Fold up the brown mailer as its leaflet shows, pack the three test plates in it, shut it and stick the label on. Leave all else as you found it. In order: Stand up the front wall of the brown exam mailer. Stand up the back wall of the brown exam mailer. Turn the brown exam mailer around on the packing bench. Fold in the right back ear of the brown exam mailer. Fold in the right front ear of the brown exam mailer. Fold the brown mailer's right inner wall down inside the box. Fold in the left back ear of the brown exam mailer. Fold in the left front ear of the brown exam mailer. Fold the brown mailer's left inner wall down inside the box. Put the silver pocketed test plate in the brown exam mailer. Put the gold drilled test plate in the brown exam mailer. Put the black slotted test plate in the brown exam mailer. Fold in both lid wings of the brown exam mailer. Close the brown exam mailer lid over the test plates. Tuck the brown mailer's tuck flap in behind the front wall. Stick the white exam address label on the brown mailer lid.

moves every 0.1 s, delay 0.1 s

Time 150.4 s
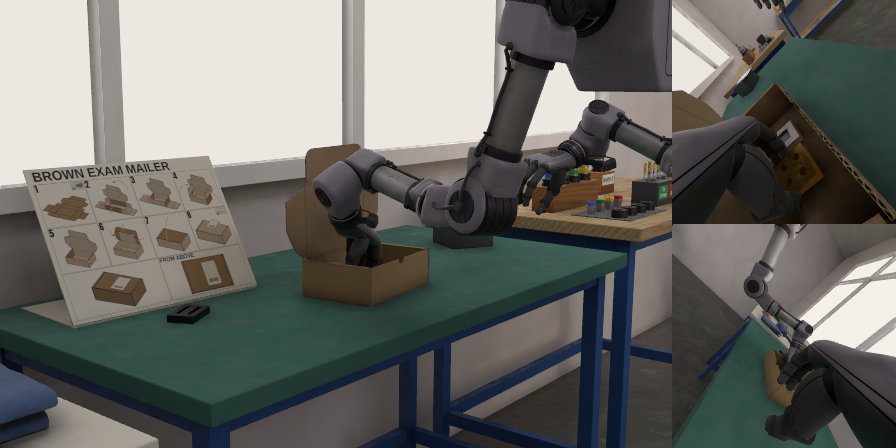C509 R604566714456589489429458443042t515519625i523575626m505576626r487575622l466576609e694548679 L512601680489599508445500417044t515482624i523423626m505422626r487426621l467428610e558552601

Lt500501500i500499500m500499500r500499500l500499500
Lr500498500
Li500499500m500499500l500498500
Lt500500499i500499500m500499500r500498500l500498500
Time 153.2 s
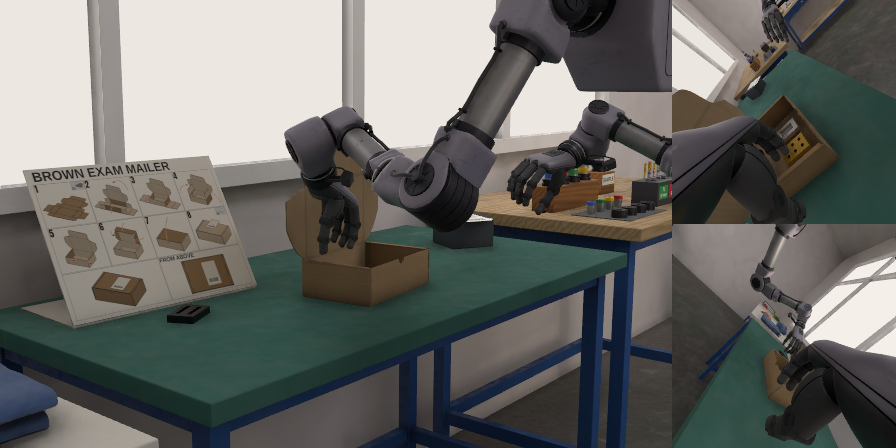C509 R604566714456589489430458443042t515519625i523575626m505576626r487575622l466576609e695548679 L495577649488599507447500415061t515491624i524415626m505415626r486415622l464415610e531535558

L453507473500469500500t500501500i500499500
L455507486500463500500t500501500i500499500m500498500r500498500l500499500
L458508496501461500500t500501500i500499500
L460509499500461501500t500502500i500498500r500498500l500499500
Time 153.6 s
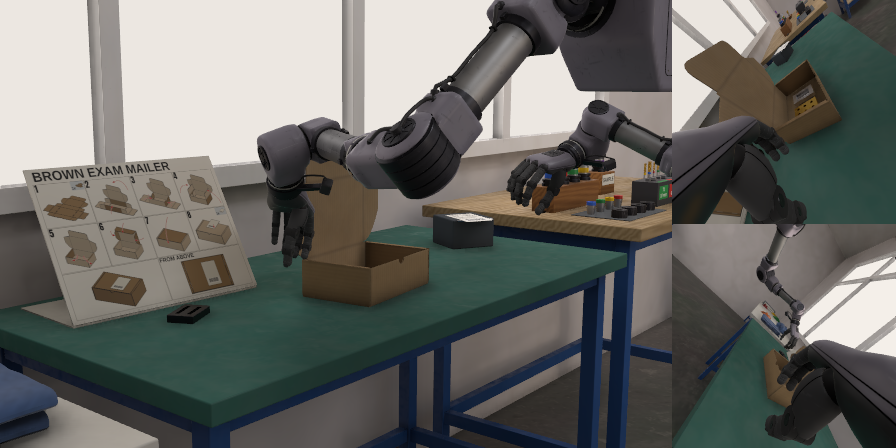C509 R604566714456589489430458443042t515519625i523575626m505576626r487575622l466576609e694548679 L476580638487599501490500401064t515492624i524414626m505413626r486414622l464413610e528528551

L459509499500460501500l500499500
L459508500500460501500m500499500l500499500
L459508500500460501500t500501500i500499500r500499500l500499500
L459509500499459501500t500502500i500499500m500498500r500498500l500498500
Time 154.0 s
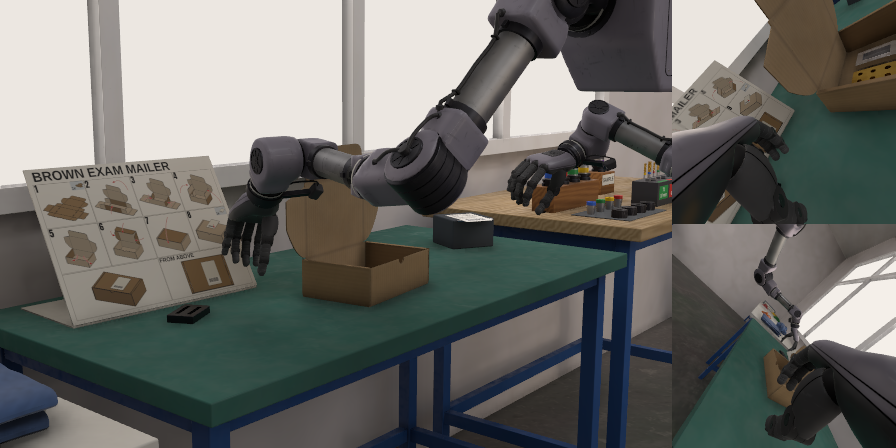C509 R604566714456589489429458443042t515519625i523575626m505576626r487575622l466576609e694548679 L459583637489599494545500411067t515494624i524412626m505412626r486412622l463412610e532537562

L459508500499460502500i500498500
L459508500499460502500
L459508500499461501500t500501500m500499500r500499500l500499500
L463508501499464501500l500499500
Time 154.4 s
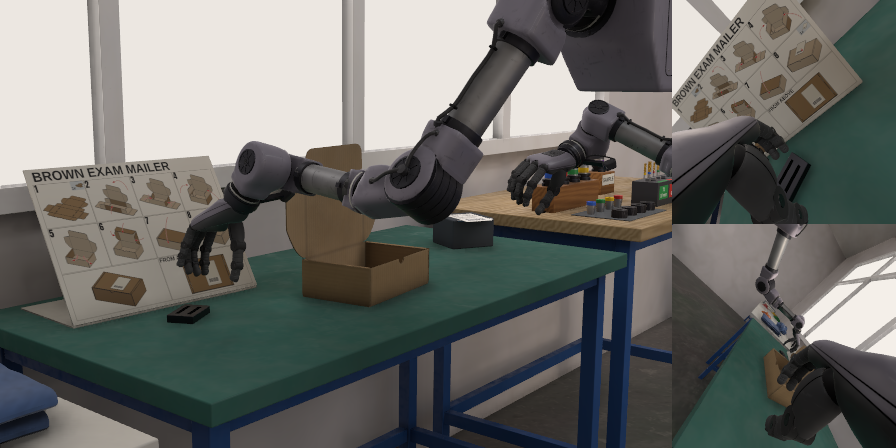C509 R604566714456589489429458443042t515519625i523575626m505576626r487575622l466576609e694548679 L440587636495599489590500456070t515496624i524411626m505411626r485410622l463410609e530540582

L477505502499476501500
L493502502
L501501501499498501500
hold
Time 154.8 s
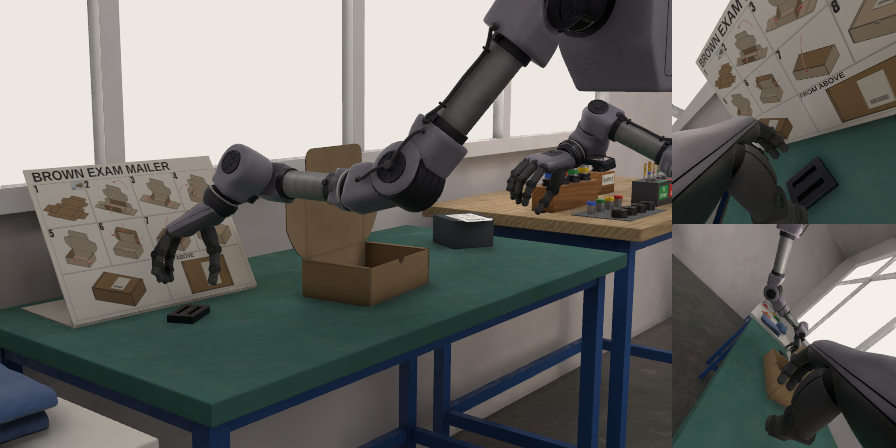C509 R604566714456589489429458443042t515519625i523575626m505576626r487575622l466576609e694548679 L434588636497599487597500475071t515496624i524410626m505410626r485410622l463410609e528539592

hold
hold
L500500500
L499509499
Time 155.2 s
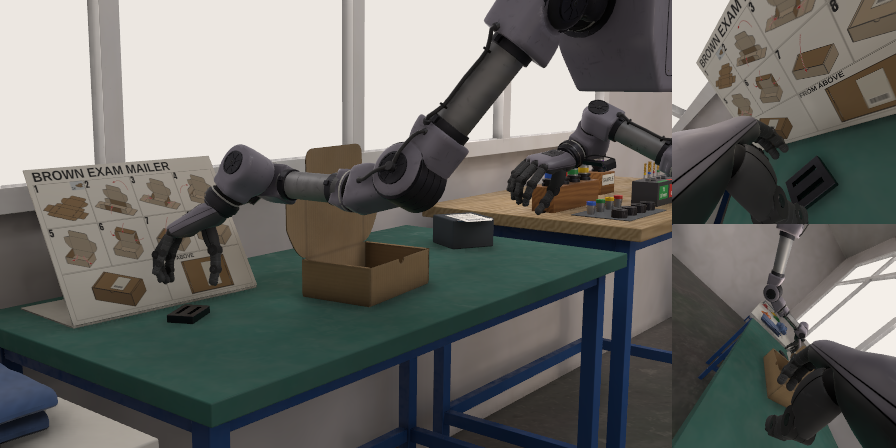C509 R604566714456589489429458443042t515519625i523575626m505576626r487575622l466576609e694548679 L434588636496599487597500476071t515496624i524410626m505410626r485410622l463410609e528539592

L497525499500499500500
L497535499
L499533500
L500522500
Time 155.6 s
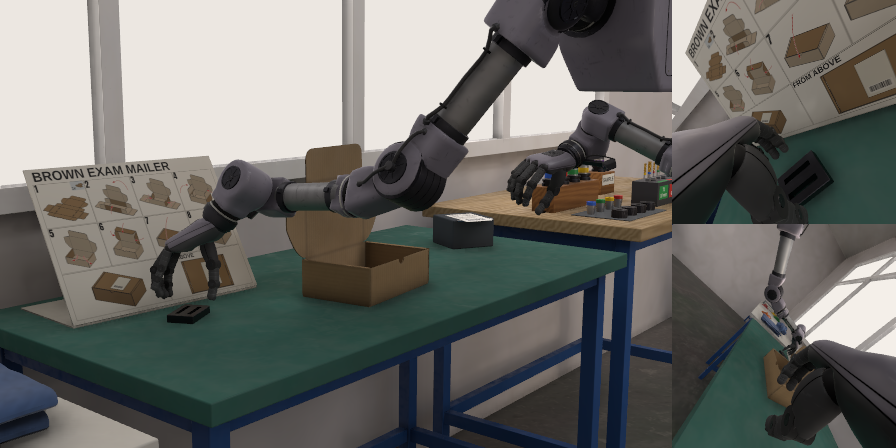C509 R604566714456589489429458443042t515519625i523575626m505576626r487575622l466576609e694548679 L433598636497599487597500477071t515496624i524410626m505410626r485410622l463410609e528539597

L500510500
hold
hold
Lt500496500i500502500m500503500r500503500l501503501
Lt500493500i499506500m500507500r501506500l501506501
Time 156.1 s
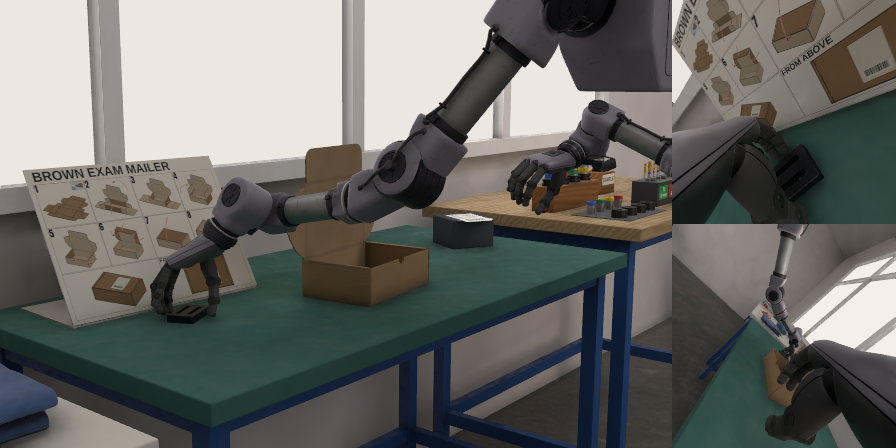C509 R604566714456589489429458443042t515519625i523575626m505576626r487575622l466576609e694548679 L433602636497599487597500477071t515496624i524411626m505410626r485410622l463410609e529539598

Lt500490500i499509500m500510500r501509500l502509500
Lt500489500i499510500m500511500r501510500l502510500
Lt500489500i499510500m500511500r501510500l502509499
Lt500491500m500506500r500505500l501504500
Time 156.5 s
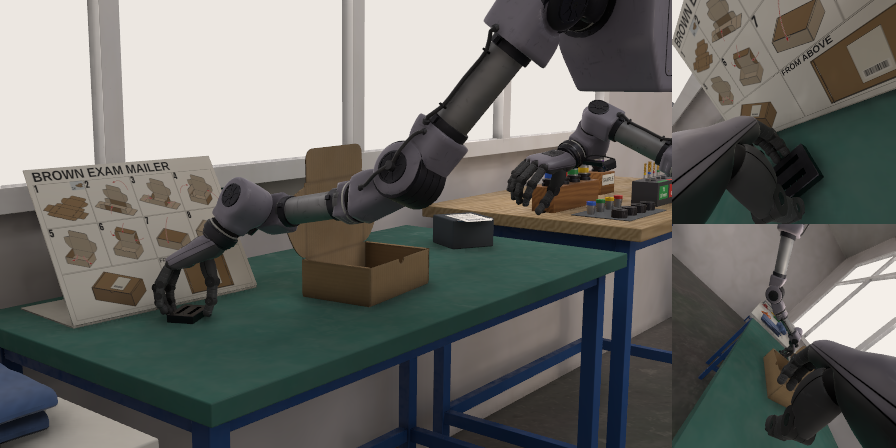C509 R604566714456589489429458443042t515519625i523575626m505576626r487575622l466576609e694548679 L433602636497599487597500477048t515485624i523421626m505421626r486421622l465422610e529539598

Lt501496500i500503500m500503499r500505500l501504500
Lt502480496i499510498m500506498
Lt503466490i499517496m500510497r500505499
Lt504462487i498520495m500512496r500506498
Lt504460486i498523494m500515495l500501500
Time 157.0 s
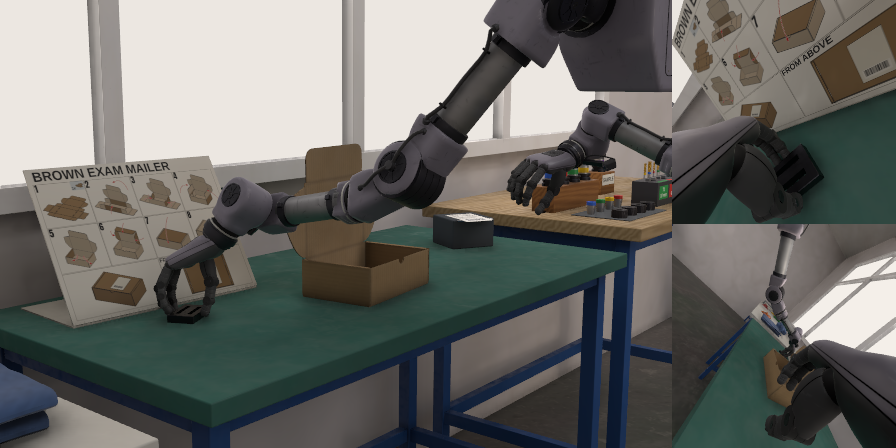C509 R604566714456589489429458443042t515519625i523575626m505576626r487575622l466576609e694548679 L433602636496599487597500477044t515482624i523423626m505423626r487426622l467427609e529539598

Lr500504499l501503500
Lt504462487m500515496
Lt503464488i498522495m500514496
Lt503466490i498520496r500503500
Lt503468491i499519496m500513497
Lt502470491i499518496m500512497
Lt502472492i499517496
Lt502473493i499516497
Lt502472493i499516497
Lt502471492i499517497
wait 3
L501481500500501500500t503470492
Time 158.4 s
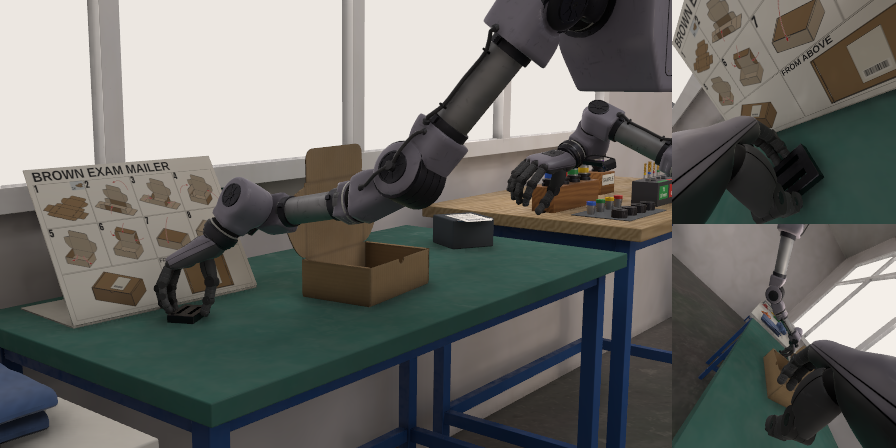C509 R604566714456589489429458443042t515519625i523575626m505576626r487575622l466576609e694548679 L433602636496599486597500477044t515482624i523423626m505423626r487427621l467430610e529539598

L505462500500504499500
L516457500500517500500
L530466501500530500500
L542479501500539500500
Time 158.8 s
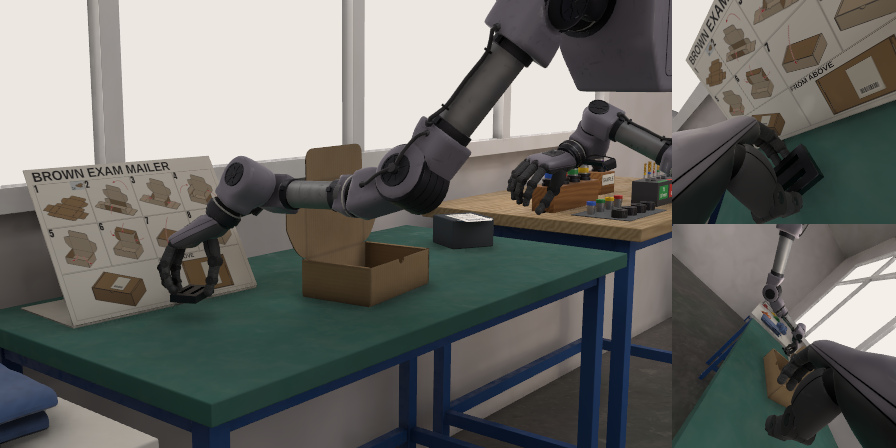C509 R604566715456589489430458443042t515519625i523575626m505576626r487575622l466576609e694548679 L437590636494599487592500462044t515482624i523423626m505423626r487427622l467430610e531541583

L545485502500542499500
L545488503500543499500
L543488503501542499500
L543489502501542499500
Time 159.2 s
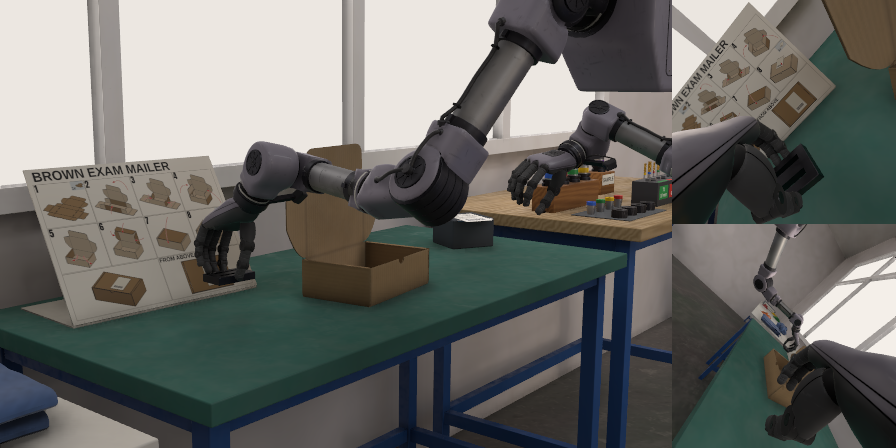C509 R604566714456589489430458443042t515519625i523575626m505576626r487575622l466576609e694548679 L456584637488599492556500417044t515482624i523423626m505423626r487427622l467430610e533537562

L544489501501542499500
L543489502500541499500
L544489503500542499500
L545489505500543499500
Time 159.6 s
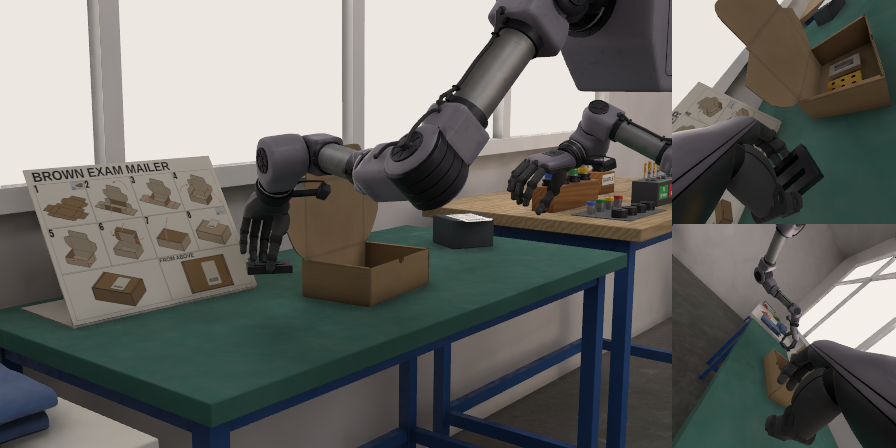C509 R604566714456589489430458443042t515519625i523575626m505576626r487575622l466576609e694548679 L474580638485599499499499400044t515482624i523423626m505423626r487427622l467430610e529528550

L545490510501540499500
L546492526501531499500
L547494544500522499500
L543496557500511499500
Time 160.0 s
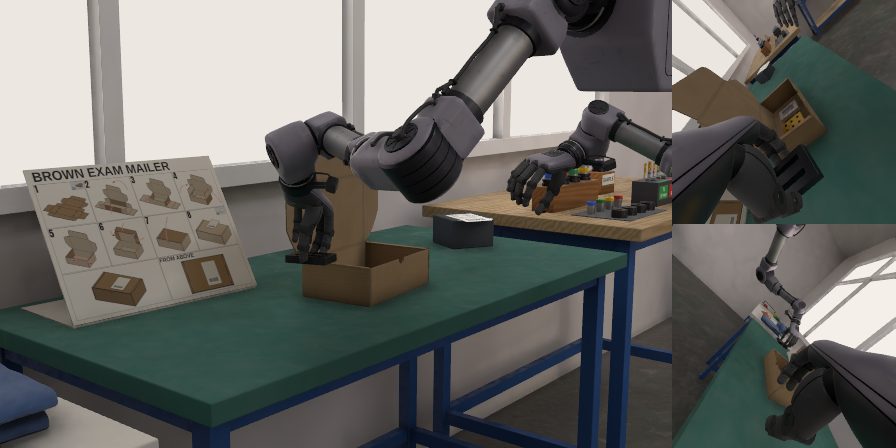C509 R604567714456589489430458443042t515519625i523575626m505576626r487575622l466576609e694548679 L493578645487599507451500413044t515482624i523423626m505423626r487427622l467430610e533537560

L538497563
L537498565500501500500
L537499565
L536500564
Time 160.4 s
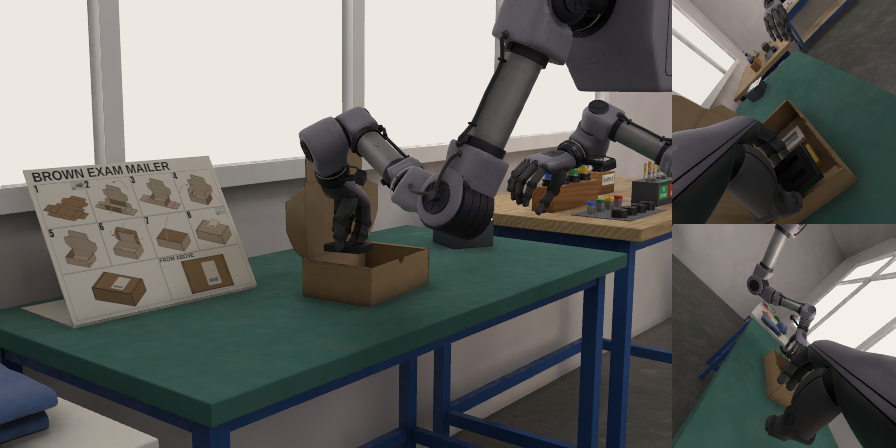C509 R604566714456589489429458443042t515519625i523575626m505576626r487575622l466576609e694548679 L509577671488599507445500416044t515482624i523423626m505423626r487427622l467430610e553551595

L533504560
L524518544
L513532527
L504539512
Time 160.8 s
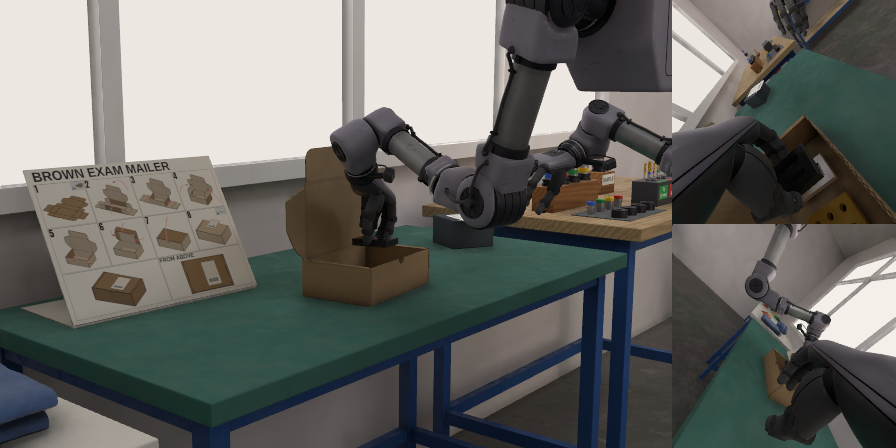C509 R604566715456589489429458443042t515519625i523575626m505576626r487575622l466576609e694548679 L521583692489599507445500416044t515482624i523423626m505423626r487427622l467430610e567550616

L500535504
L498528500
L499520500t501478495i499513498m500509498r500502500
L499511500t500492499i500504499m500503499r500501500
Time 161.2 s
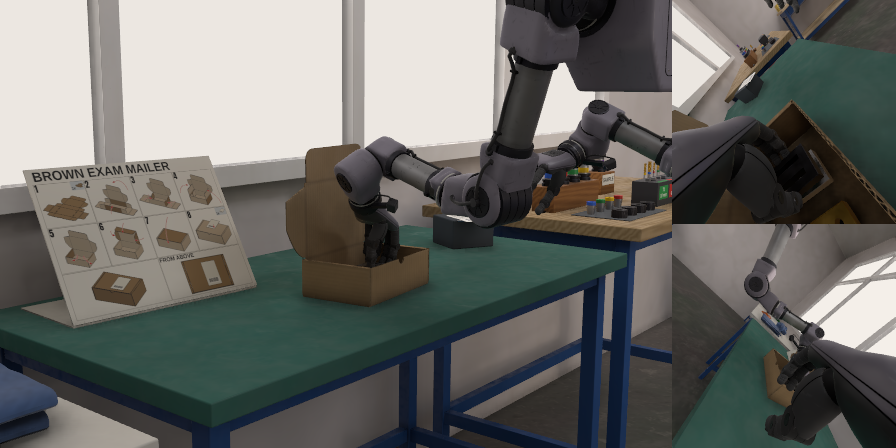C509 R604566714456589489429458443042t515519625i523575626m505576626r487575622l466576609e694548679 L521597694488599507445500416044t515482624i523423626m505423626r487427622l467430610e567550616

Lt500501500i500499500m500499500r500499500
Ll500499500
L500501499i500499500m500499500r500498500l500498500
Lt500500499i500499500m500499500r500498500
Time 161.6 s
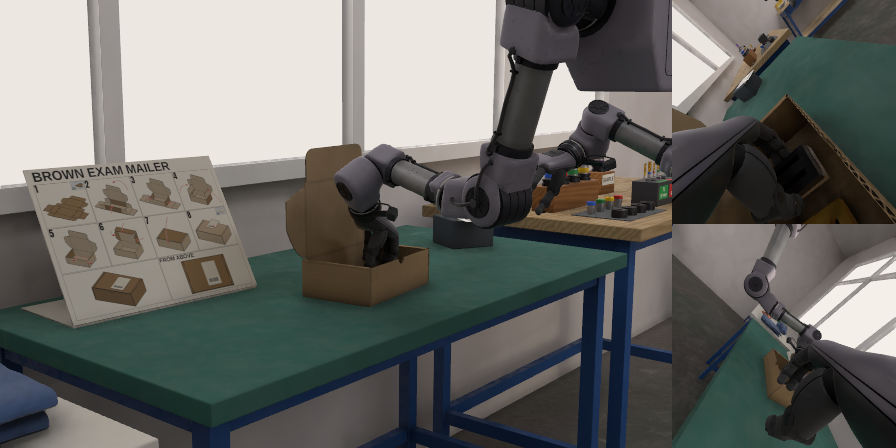C509 R604566714456589489429458443042t515519625i523575626m505576626r487575622l466576609e694548679 L521598694488599508445500416049t515485624i523421626m505421626r487426621l467429610e567550615

Lt500502500i500497500m500497500r500495500l499496500
Lt500507500i501494500m500494500r499490501l498492500
Lt500507500i501494500m500494499r499488501l498491500
Lt500504500i500497500m500497499r499493500l499493500
Lr500498500l499495500
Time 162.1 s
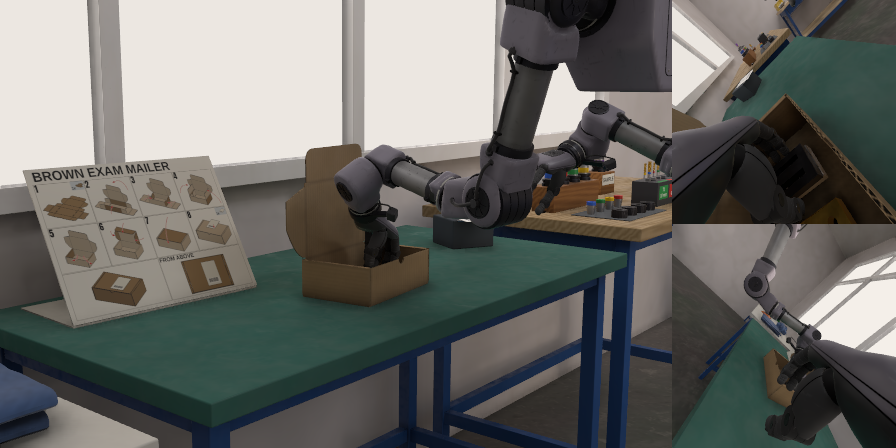C509 R604566714456589489429458443042t515519625i523575626m505576626r487575622l466576609e694548679 L521598694488599508445500416061t514491624i524415626m505415625r486415622l465420610e567550615

Li500501500m500501500r500501500l499496500
Lr500501500
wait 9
L501473499
L500448496501500499500
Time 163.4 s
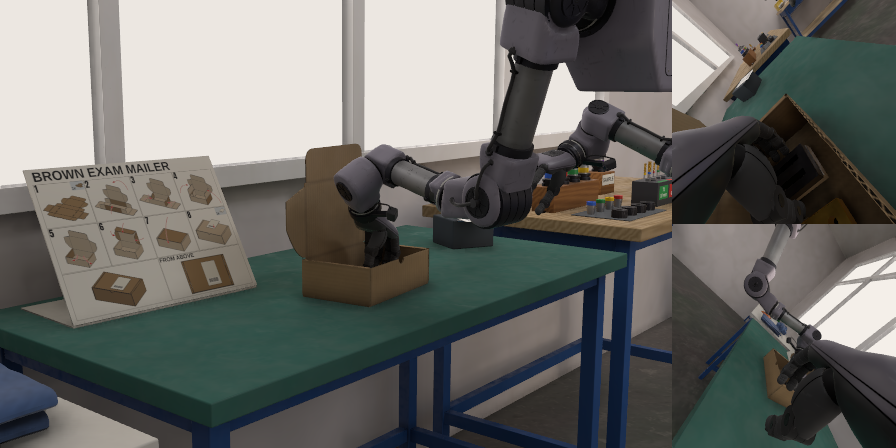C509 R604566714456589489429458443042t515519625i523575626m505576626r487575622l466576609e694548679 L521598694488599507445500416061t514491624i524416626m505416625r486415622l464415610e567550615

L493441485503500498500
L484450470505499496500t501499500i500501500r500501500l500501500
L474466455507499493500
L469479446509499491500m500501500
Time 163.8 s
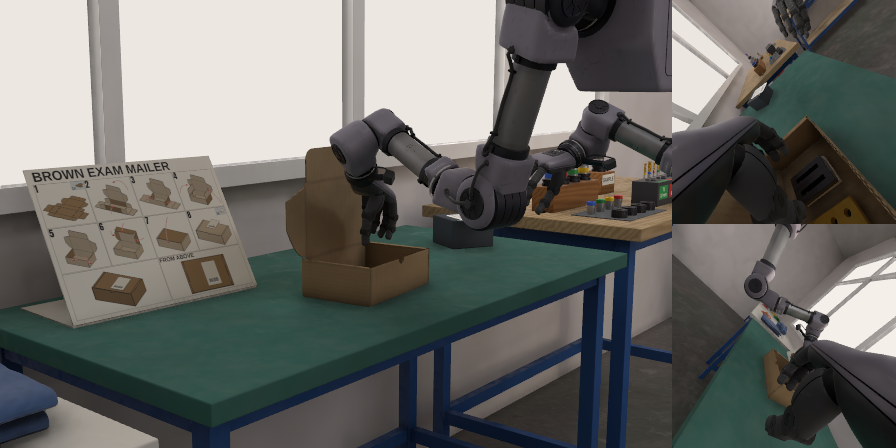C509 R604566715456589489430458443042t515519625i523575626m505576626r487575622l466576609e694548679 L517575686491599513446507416060t515491624i524416626m505416625r486416622l464416610e557551602

L466484442510500491500t500499500
L467485441510500490500r500501500l500501500
L467485442510499490500
L469486446510499491500
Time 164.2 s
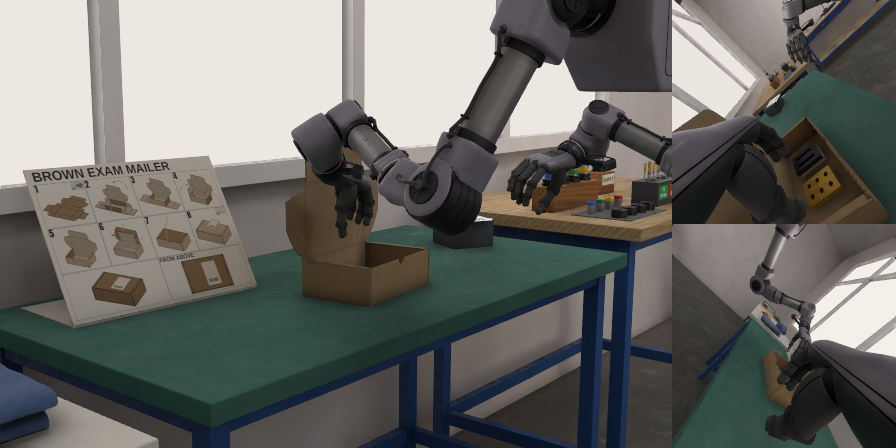C509 R604566714456589489430458443042t515519625i523575626m505576626r487575622l466576609e695548679 L504568663503596526448524418058t515490624i524417626m505417625r486417622l464417610e530535561

L478490465507499494500
L491496488503499497500
hold
L501501500
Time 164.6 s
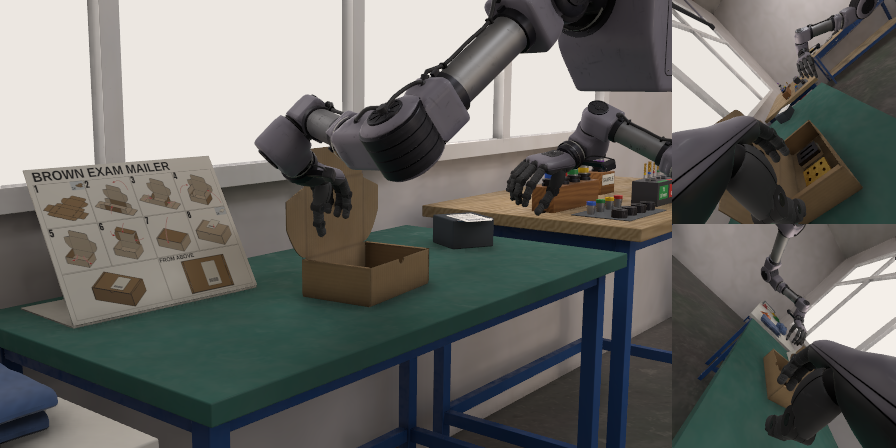C509 R604566714456589489429458443042t515519625i523575626m505576626r487575622l466576609e694548679 L498565652509593534451534420058t515490624i524417626m505417625r486417622l464417610e522521549

B501501501
B505502510
B513503525
B522505542
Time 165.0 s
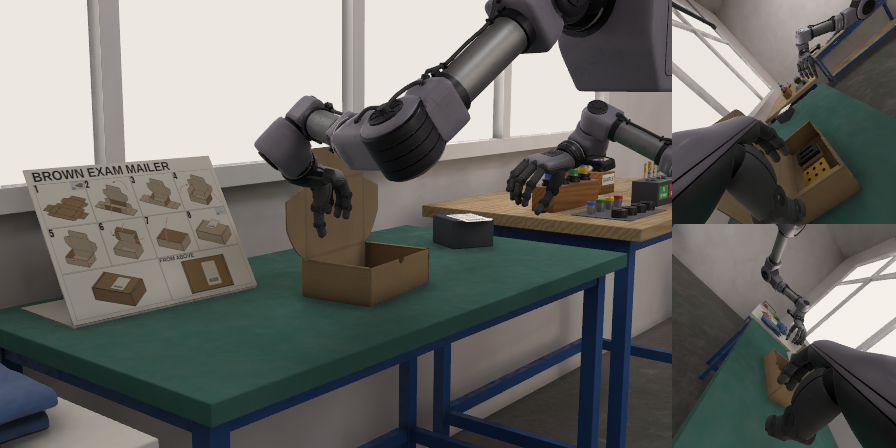C509 R601567714457589488431458441042t515519625i523575626m505576626r487575622l466576609e690548682 L496565649509594534453534419058t515490624i524417626m505417625r486417622l464417610e522521547

B529507556
B533508566
B534509569
B533509566
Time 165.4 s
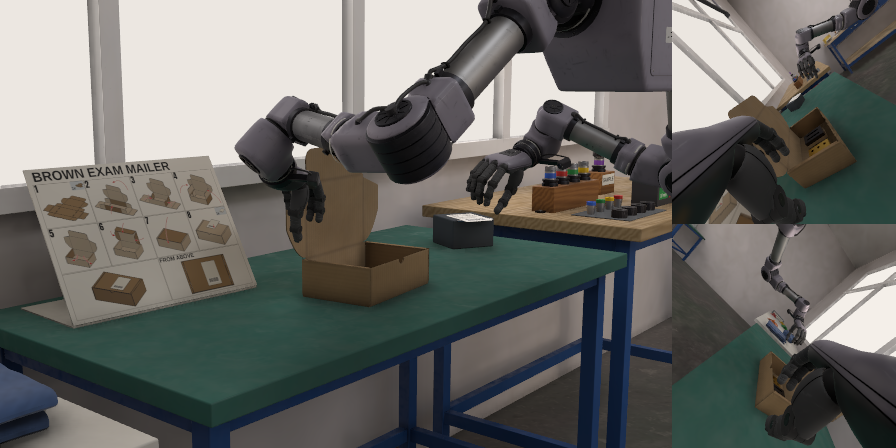C509 R575566716459589481441458431042t515519625i523575626m505576626r487575622l466576609e667548700 L482565635503594535467534412058t515490624i524417626m505417625r486417622l464417610e525521537

B530507558
B523505544
B514503527
B505501511
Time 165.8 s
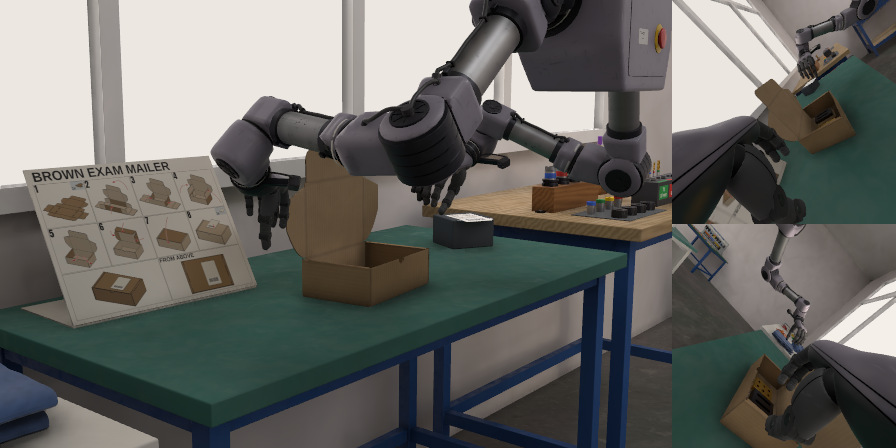C509 R550566714463589475453458422042t515519625i523575626m505576626r487575622l466576609e646548711 L471565619497593535481534408058t515490624i524417626m505417625r486417622l464417610e528521530

hold
hold
hold
hold
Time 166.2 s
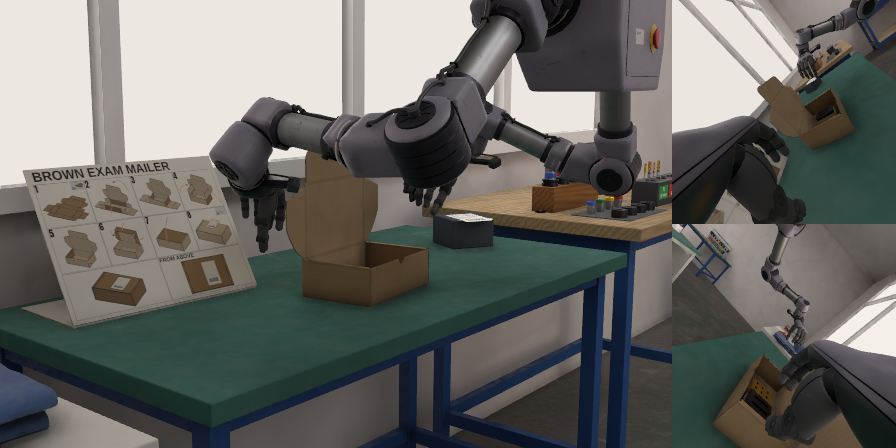C509 R549566714463589475453458422042t515519625i523575626m505576626r487575622l466576609e646548711 L471565618497594535482534408058t515490624i524417626m505417625r486417622l464417610e529521530

hold
hold
R497491508486505501500t500499500i500501500m500501500r500501500l500501500 L507491512510499489500
R494482515471510501500m500500499 L514483525519497478500
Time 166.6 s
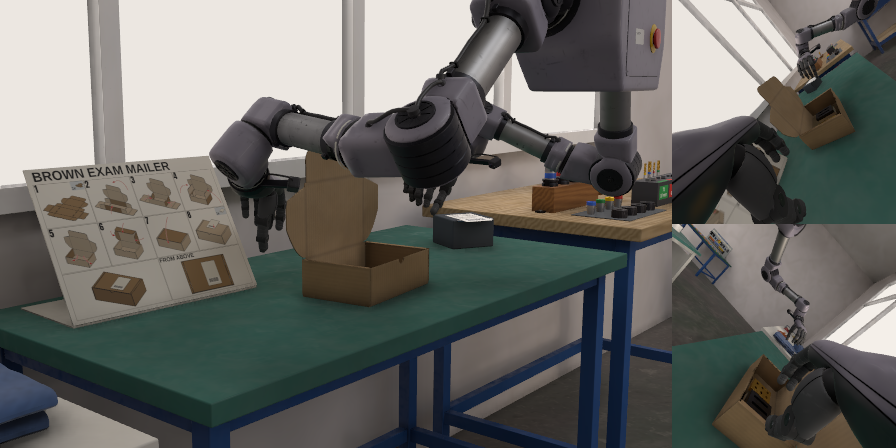C509 R549566713462589473453457423042t515518625i523575626m505576626r487575622l466576609e647546713 L471565618499593536482536408058t515490624i524417626m505417625r486417622l464417610e528521530

R493478522465512501500t500496500i500503500m500503500r500503500l499503500 L518479533524496473500
R493478521464512501500t500499500i500501500m500501500r500501500l500501500 L519480532525497472500
R492479519464513502500t500497500i500503500m500503500r500503500l499503500 L519481529524497473500
R492479519464513502500t500499500i500501500m500501500r500501500l500501500 L519480532524496473500
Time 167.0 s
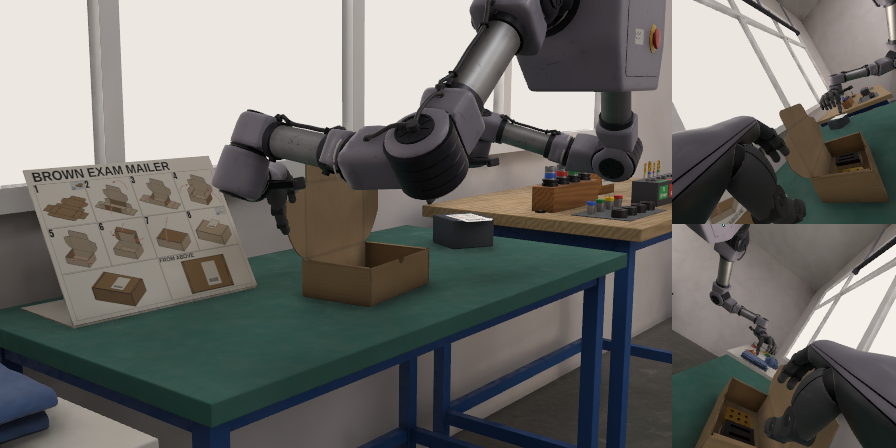C509 R546556720455567441444427461046t515516625i523577626m505577625r486578622l465578609e651540724 L479555632528570566506567426058t515490624i524417626m505417625r486417622l464417610e530529537

R492480519464513501500t500496500i500504500m500504500r500504500l499504500 L520481535524496473500
R487481516465512501500t500499500i500501500m500501500r500501500l500501500 L518483538524497474500
R470486508473510501500t500496500i500504500m500504500r500504500l499503500 L509488546517498481500
R457491500483506501500 L499493550509499490500
